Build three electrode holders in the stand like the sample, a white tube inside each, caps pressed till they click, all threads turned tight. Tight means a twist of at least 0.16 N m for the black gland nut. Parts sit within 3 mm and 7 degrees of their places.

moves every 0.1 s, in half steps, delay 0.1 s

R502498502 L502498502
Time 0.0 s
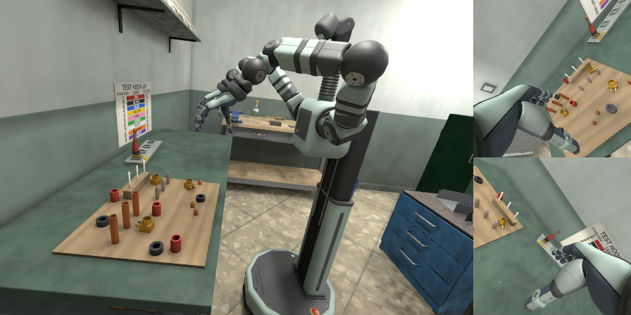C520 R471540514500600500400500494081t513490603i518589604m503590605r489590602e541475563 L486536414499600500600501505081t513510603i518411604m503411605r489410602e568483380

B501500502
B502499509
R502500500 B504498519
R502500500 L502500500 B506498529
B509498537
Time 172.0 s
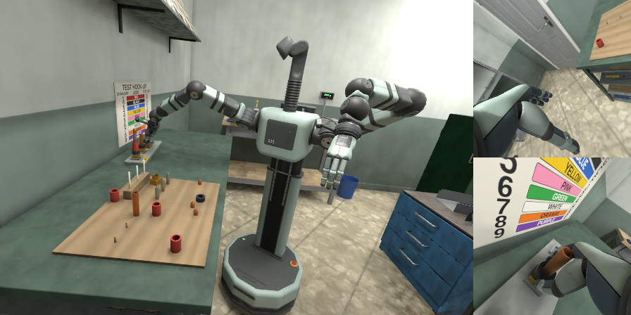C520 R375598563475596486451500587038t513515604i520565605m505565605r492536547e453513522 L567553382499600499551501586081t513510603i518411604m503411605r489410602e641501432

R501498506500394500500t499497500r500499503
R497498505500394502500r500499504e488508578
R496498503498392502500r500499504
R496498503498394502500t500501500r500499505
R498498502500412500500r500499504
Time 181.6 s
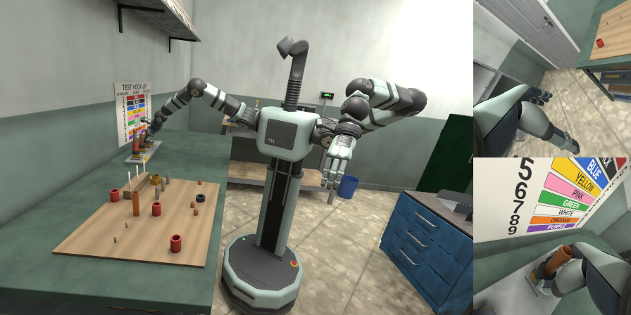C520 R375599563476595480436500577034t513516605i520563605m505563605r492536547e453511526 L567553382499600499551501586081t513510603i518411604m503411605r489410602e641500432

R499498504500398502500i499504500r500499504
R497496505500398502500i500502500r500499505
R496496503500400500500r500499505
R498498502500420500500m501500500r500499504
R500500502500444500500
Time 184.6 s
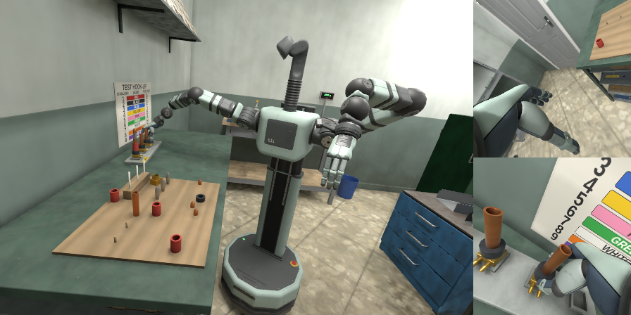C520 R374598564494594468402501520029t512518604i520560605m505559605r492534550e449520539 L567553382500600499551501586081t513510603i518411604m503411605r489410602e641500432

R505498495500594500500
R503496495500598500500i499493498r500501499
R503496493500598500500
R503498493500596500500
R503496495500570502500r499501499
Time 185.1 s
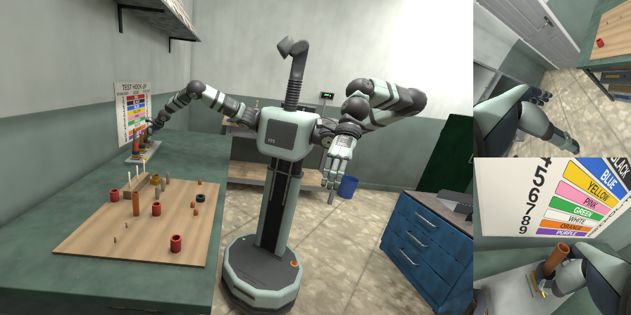C520 R375598563471594485457501590029t512518604i520560605m505559605r492535548e453516518 L567553382500600499551501586081t513510603i518411604m503411605r489410602e641500432

R502496498500536502500
hold
hold
R504500499500496500500t503514497i499494499m500494498r500501500
R506502501500492500500t502506499i500497499m500497499
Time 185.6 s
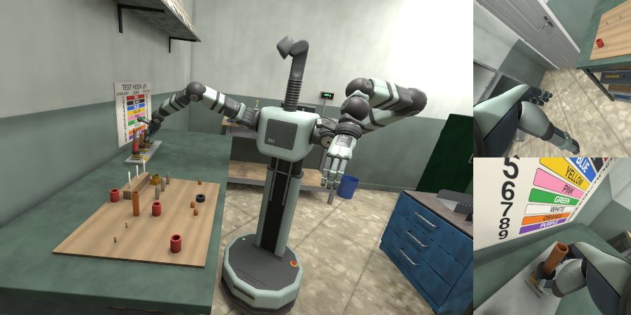C520 R375598563468594490472500596029t512518604i520560605m505559605r491536547e453517516 L567553382499600499551501586081t513510603i518411604m503411605r489410602e641500432

R504500501500480500500t499500500i500501500m500501500r500499500
R502498502500466500500t499499500r500499500
R500498502500440500500m500501500e497492527
R499498504500416500500t500499500i500501500m500501500
R499498504500404500500t500498500i500502500m500502500
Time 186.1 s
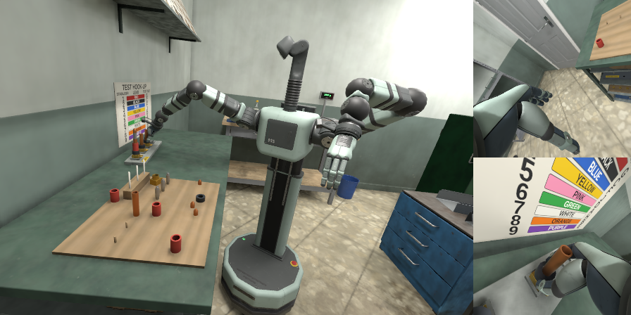C520 R375599563476595478434500575033t512516605i520562605m505562605r491535547e452515523 L567553382500600499551501586081t513510603i518411604m503411605r489410602e641501432

R499498504500400500500t500495500i500504500m500504500
R499498504500398500500t500496500i500503500m500503500
R498498502500404500500t500498500r500500502
R500498502500422500500r500499504
R502498502500440500500r501498505e506550597
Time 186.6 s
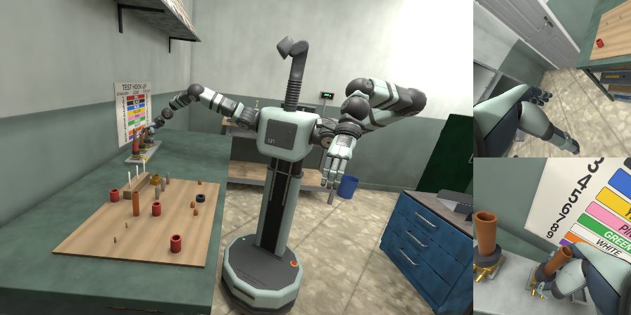C520 R374598563500595468400500500040t512512605i520565605m505565605r491535549e449524550 L567553382500600499551501586081t513510603i518411604m503411605r489410602e641501432

R502498502500450500500t501500500m501501500r501499505
R502498500500456500500r500500504e519568592
R502498502500470502500r500500503
R502496502498486502500
hold
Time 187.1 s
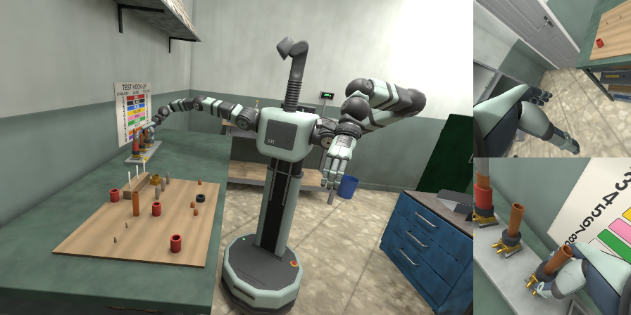C520 R374598564510595470405500468041t513513605i520565605m505566605r492534555e452538568 L567553382499600499551501586081t513510603i518411604m503411605r489410602e641501432

hold
R502500498500488500500t500501500i500499500m500499500
R498500500502476500500t500504500i500496500m500496500
R499500506500474500500t500505500i500495500m500495500
R504496501498478498500t500505500i500495500m500495500
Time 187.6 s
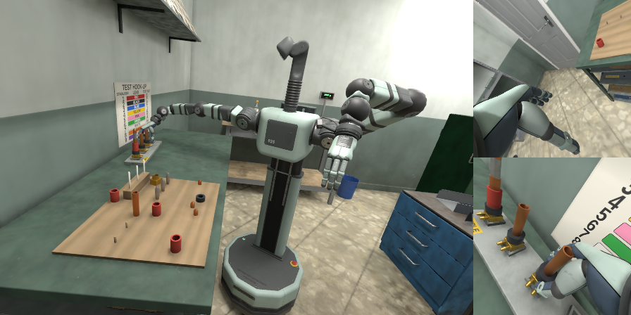C520 R374598563513595471410500457036t513514605i520563605m505564605r492534555e454549572 L567553382499600499551501586081t513510603i518411604m503411605r489410602e641501432

Rt500505500i500495500m500495500
R506496499502504500500t500499500i500499500m500495500
R504496501502518500500t500504499i500498499m500498499
R504498501500526500500t501511498i499496499m500497498r500500498
R506498499498530500500t501513497i499495499m500497498
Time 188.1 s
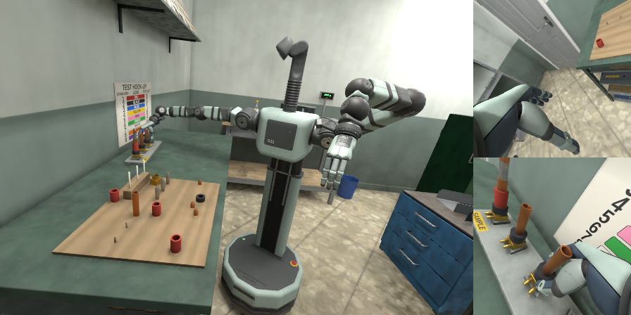C520 R374598563514595471409500458031t512516605i520560605m505560605r492534555e453547572 L567553382500600499551501586081t513510603i518411604m503411605r489410602e641501432

R508496499498532500500t502511498r500500497
R506496499498534498500m500496499
R502496500498534500500i499494499m500494499r500500498
R502496500498534502500t504511498i499493499r500500498
R502496502498548502500t504513498m499494499r500500498
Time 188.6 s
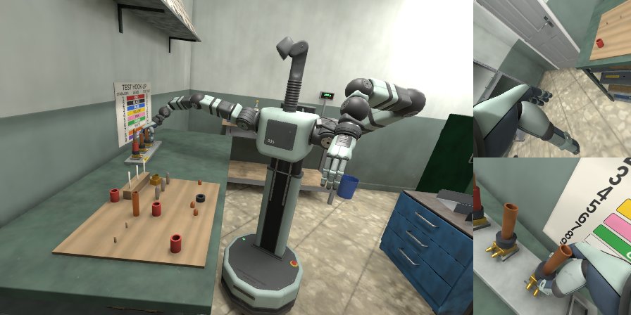C520 R374598564505594467401501487029t511518604i520560605m506560605r492534552e449528556 L567553382500600499551501586081t513510603i518411604m503411605r489410602e641501432

R504498499500566500500t504515497m499494498r500500498
R506498497500578500500r500500498
R505498495500592500500r500501498
R505500495500608500500e517470383
R505500493500616498500
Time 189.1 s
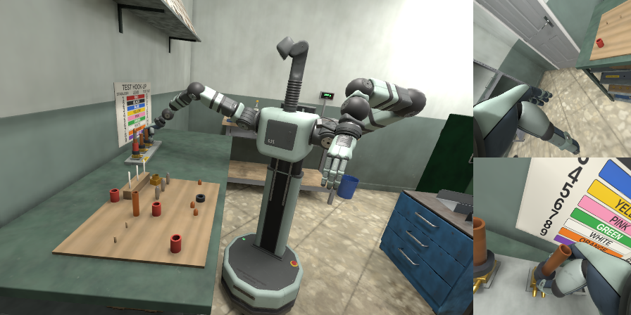C520 R375598564483594471415501553029t512518604i520560605m505559605r492534548e451515528 L567553382500600499551501586081t513510603i518411604m503411605r489410602e641501432

R503500493500614500500
R501500494498582502500i499493498r500501499
R499500496498538502500
hold
hold
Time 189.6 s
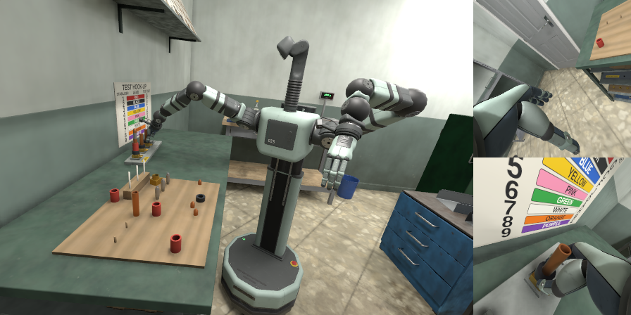C520 R375599563468594489467500595029t512518604i519560605m505559605r492535547e453516517 L567553382499600499551501586081t513510603i518411604m503411605r489410602e641501432

R500500498500496500500t503512498i500494499m500495499r500501500
R502498500500492500500t501505499i500498499m500498499
R502498500500482500500t500499500i499500500m500501500r500499500
R500498500500466498500i499500500r500499500
R500498502500440498500t500499500i500501500m500501500e495494529
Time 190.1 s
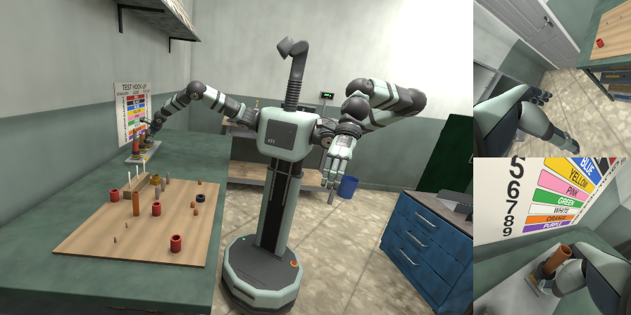C520 R375599563471594485454500589032t512517605i519561605m505561605r492535547e453515519 L567553382500600499551501586081t513510603i518411604m503411605r489410602e641501432

R501498504500418500500t500499500m500501500
R499498504500406500500t500498500i500501500m500502500
R496498503500404500500t500496500i500503500m500504500
R498498502500404502500m500503500
R498498502500406502500r500500502
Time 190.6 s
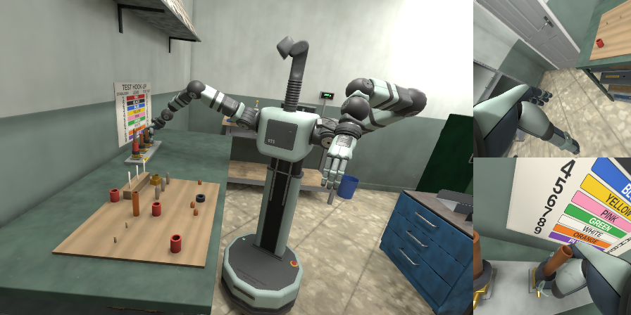C520 R374598563488595470407500536038t512514605i519564605m505564605r492535547e450518539 L567553382499600499551501586081t513510603i518411604m503411605r489410602e641501432

R500498502500422500500r500499504
R502498502500442500500r500499505e506550597
R502498500500450500500t501500500m501501500r500499505e516552597
R502498500500454500500r500499504
R503498504500472500500
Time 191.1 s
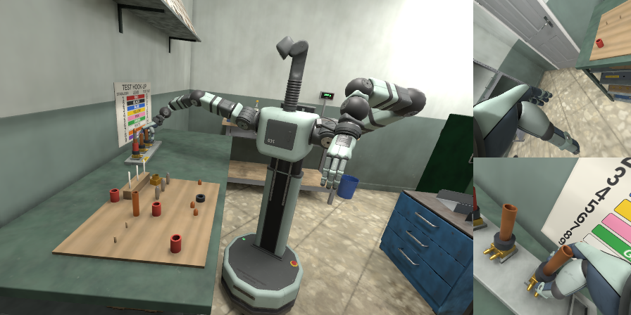C520 R374598563508595469403500476040t512513604i519565605m505565605r492534553e451534566 L567553382499600499551501586081t513510603i518411604m503411605r489410602e641501432

Rr500500502
hold
hold
R499496496500486500500t500502500i500499500m500499500e508542523
R498498500502472500500t500505500i500495500m500495500
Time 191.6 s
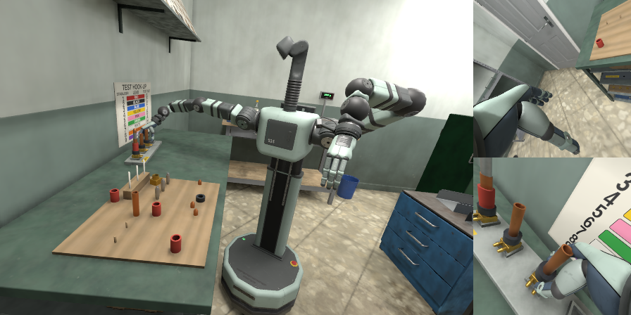C520 R374598563512595470407500464040t513513605i519565605m505566605r492534556e453541570 L567554382499600499551501586081t513510603i518411604m503411605r489410602e641501432

R501500506500472500500t500505500
R505498503498478500500t500505500i500495500m500495500
R504496499500490500500t500504500i500498500m500495500
R506496499502504500500t500499500i501500500m500495500
R504496501502520500500t500505499i500498499m500499499
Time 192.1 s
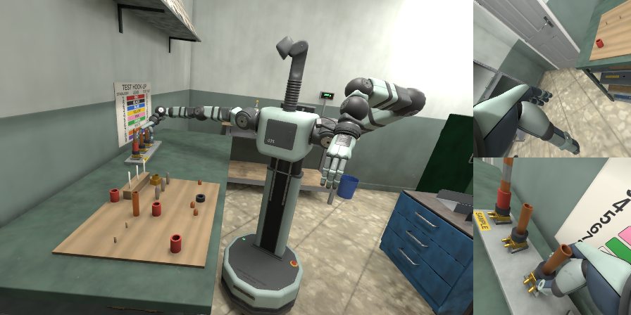C520 R374598563516595472413500451031t513517605i520561605m505560605r492534556e454549572 L567553382500600499551501586081t513510603i518411604m503411605r489410602e641501432

R504498499500528500500t501511498i500495499m500497499r500500498e497462494
R506498497498532498500t501514497i499494499m500497498
R507496497496534499500t502513497r500500497
R504494499496534501500t503513497i499494499m500494498
R502494500498536502500t505513497i499493499m499492498r500500498
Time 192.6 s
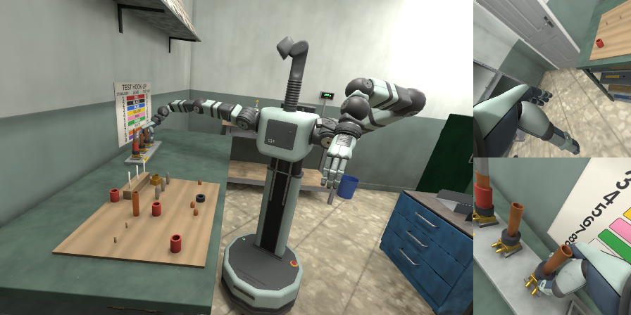C520 R374598564508594468402501479029t510519604i520560605m506560605r492534553e450533562 L567553382500600499551501586081t513510603i518411604m503411605r489410602e641501432

R502494500500538502500t505514497r500500498
R502494500500552500500m500494499r500500498
R502496500500570500500r500500498
R504496497500582500500
R503496493500596500500r500500498
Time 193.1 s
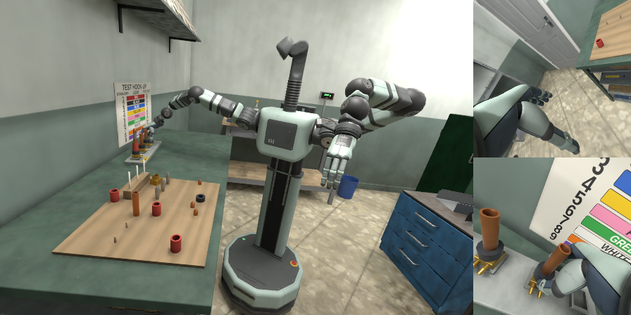C520 R374598564492594468403501525029t512518604i520560605m505559605r492534550e450518539 L567553382500600499551501586081t513510603i518411604m503411605r489410602e641501432

R503496493500608500500
R505496493500616500500e519494393
R503496493500608500500r500501499
R501496494500570502500
hold
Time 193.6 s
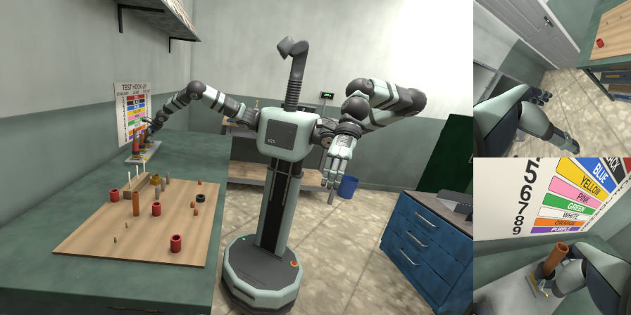C520 R374598563470594487464501593029t512519604i520560605m505559605r492535548e453516517 L567553382500600499551501586081t513510603i518411604m503411605r489410602e641501432

hold
Rt504514497i499493498m499494498r499501499
Rt503510498i500495499m500495498r500501499
R504500499500498500500t501503500i500498500m500499500r501500500
R508502500500492500500t500499500i500501500m501500500r501499501
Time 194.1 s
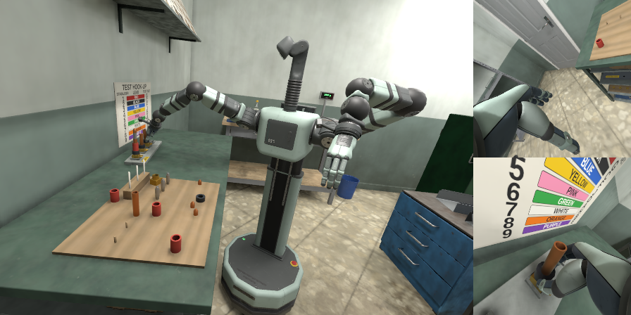C520 R374598563469594488466501594029t512518604i520560605m505559605r492536547e453516517 L567553382499600499551501586081t513510603i518411604m503411605r489410602e641501432

R508502500500480500500m500501500r500499501
R504500501500464500500t500499500i500501500m500501500
R500498502500438500500t500499500i500501500m500501500
R498498502500416500500t500497500i500503500m500503500
R499498504500406502500t500496500i500504500m500504500
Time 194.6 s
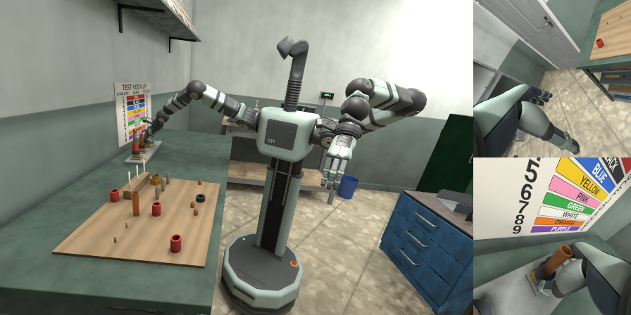C520 R375599563478595476429501570035t512516604i520563606m505563606r492535548e452514525 L567553382500600499551501586081t513510603i518411604m503411605r489410602e641501432

R499498506500404502500t500497500i500503500
R499498504500404500500i500501500
R498498502502408500500r500499503
R501498504502426500500t501500500r500499505
R503498504500444500500r500499505e506552597
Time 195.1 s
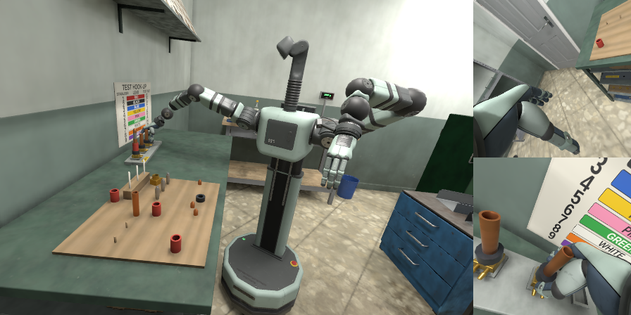C520 R374598563499595468400500502040t512513604i520566606m505566606r492534550e449525551 L567553382499600499551501586081t513510603i518411604m503411605r489410602e641501432

R502498500500452500500r500500504
R502498500500456500500r500500503e519576592
R503498504500474500500
hold
hold
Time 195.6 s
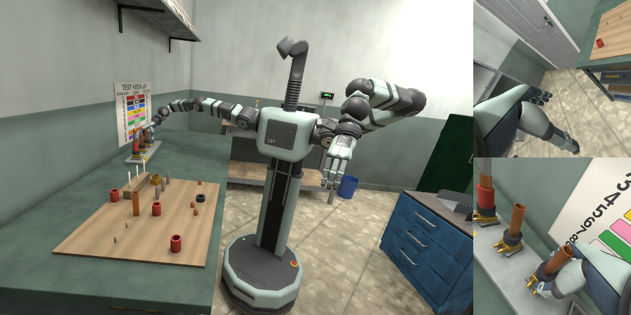C520 R374599564511595470405500468040t513513604i520566606m505566606r492533555e452538568 L567553382500600499551501586081t513510603i518411604m503411605r489410602e641501432

R504496497500500502500
hold
hold
hold
hold
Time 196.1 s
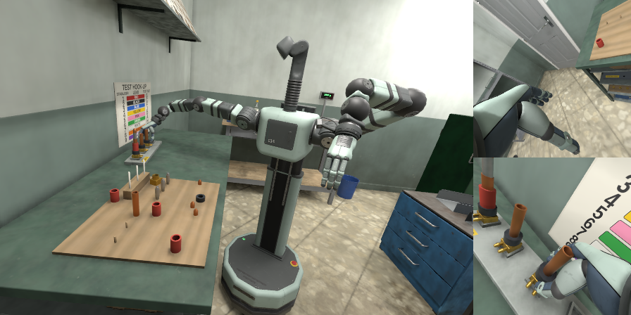C520 R374598563510595470405500468040t513513604i520566606m505566606r492533555e452537568 L567553382500600499551501586081t513510603i518411604m503411605r489410602e641501432

R502498502
R502500502
hold
hold
hold
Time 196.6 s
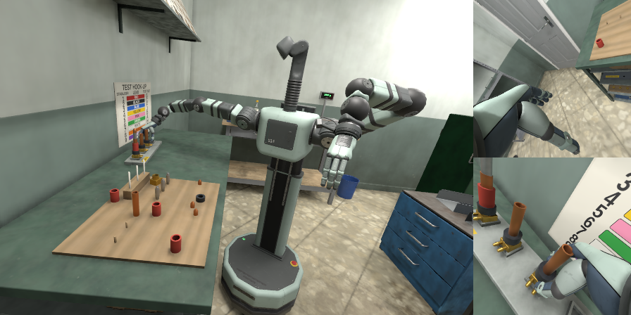C520 R374599564510595470405500468040t513513604i520566606m505566606r492533555e452538568 L567553382500600499551501586081t513510603i518411604m503411605r489410602e641501432

R502498498500486500500t500503500i500496500m500496500
R498496500500474500500t500505500i500494500m500494500
R500498508500474500500
R504496501498478498500t500504500i500494500m500494500
Rt500499500i500499500m500494500
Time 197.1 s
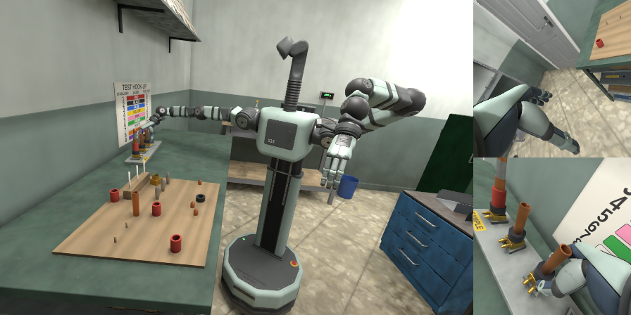C520 R374599563516594471413500451031t513517605i520561606m505559606r492533555e454550572 L567553382500600499551501586081t513510603i518411604m503411605r489410602e641501432

R506498497500502500500t500501500i500497499m500499499
R506498501502516500500t501514497i499493498m500495497r500501499
R506500501502524500500t502526493i499488497m500491496r500500497
R506502499500528500500t503531490i498485496m500487495
R506500499498530500500t504529490r500500498
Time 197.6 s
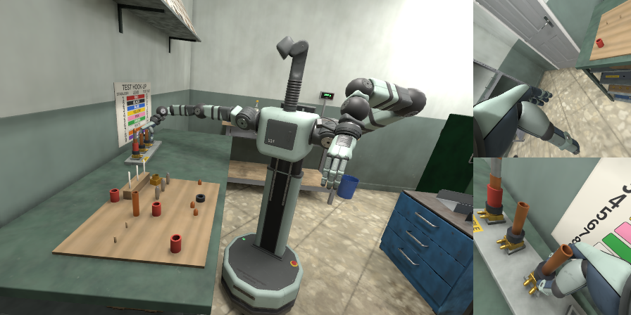C520 R374599564511595470406500465028t511518604i520559605m505558605r492534553e453543571 L567553382499600499551501586081t513510603i518411604m503411605r489410602e641501432

R506500499498532498500t505529490i498485496m499486495r500500498
R504500499498532500500t506529490r500500498
R504502501498532500500t507529490r500500498
R502502502500544500500
R504502501500562500500r500500498
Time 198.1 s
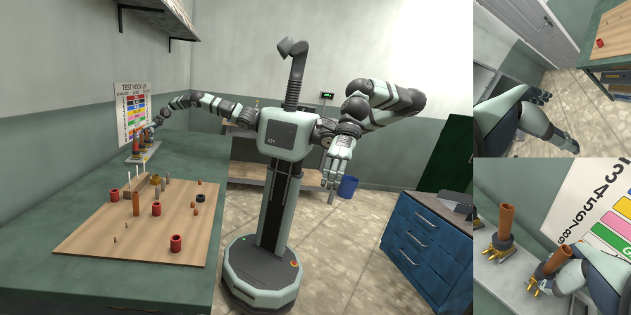C520 R374599564501594467400500496027t511518604i520559605m505558605r492534550e449526553 L567553382500600499551501586081t513510603i518411604m503411605r489410602e641501432

R506502499500574500500
R507502497500580498500
R506502497500580498500r500501499e512468402
R505504495500580498500
R505504495500578498500
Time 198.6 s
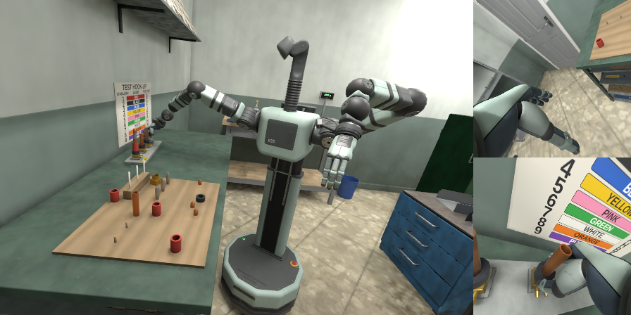C520 R375599564480594473421500561027t511518604i520559605m504558605r492535548e451515529 L567553382499600499551501586081t513510603i518411604m503411605r489410602e641500432

R503502495500574500500t506530489r499501499
R503502495500570500500
R504504497500570498500
R501504496498568498500t510529489r500501499
R502504498498570498500
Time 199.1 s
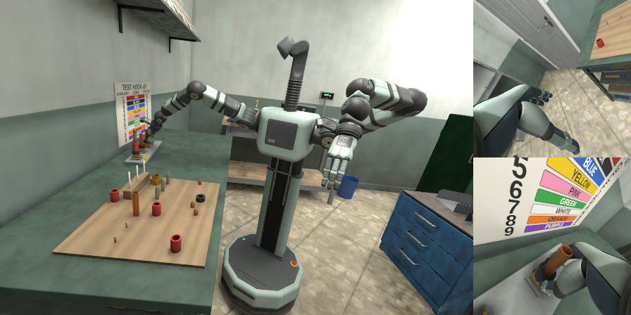C520 R375599563468594490472501596026t506520603i521558605m505559605r491536547e453517518 L567553382499600499551501586081t513510603i518411604m503411605r489410602e641501432

R502504498500552498500t514528490m500484494
R502504500500528498500
Rt517528490i497485495m499483493
hold
Rt516528490i497486495
